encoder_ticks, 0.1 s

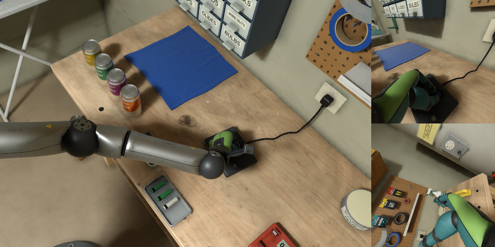R joints 14 22 18 142 20 -71 116, 505 -322 363, 85 51 14, 53 -81 -27, 96, tips 15 -12 123, 21 106 124, 4 106 125, -13 107 122, -28 104 102. L joints 73 -8 -79 28 20 -69 133, 803 40 52, 54 -17 -82, -32 -95 -2, 0, tips 15 -37 125, 16 -57 126, 6 -43 74, -10 -40 66, -22 -39 59. Camera 417 -272 941, 27 45 -85, 90 -44 5
2202,2294,2257,3669,2279,1235,3368,96,15,-12,123,21,106,124,4,106,125,-13,107,122,-28,104,102,2874,1954,1146,2365,2276,1259,3560,0,15,-37,125,16,-57,126,6,-43,74,-10,-40,66,-22,-39,59

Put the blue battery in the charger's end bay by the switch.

2202,2294,2257,3668,2279,1236,3368,96,15,-12,123,21,106,124,4,106,125,-13,107,122,-28,104,102,2868,1944,1145,2343,2273,1273,3561,0,15,-38,124,16,-56,125,6,-43,74,-10,-40,66,-21,-39,59
